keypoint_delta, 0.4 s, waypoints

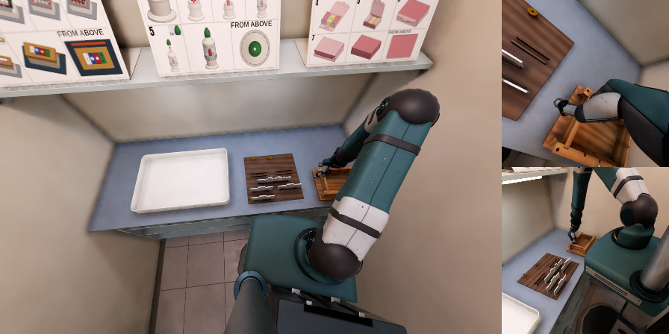R 394 838 402, 3 90 -43, 12 43 90, 0, tips 67 33 113, 19 43 116, 5 36 71. Base. Camera 964, 0 88 48, 100 0 0

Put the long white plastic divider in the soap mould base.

R347499509585495531565495527t497499502i501500502m500500500 B500500500
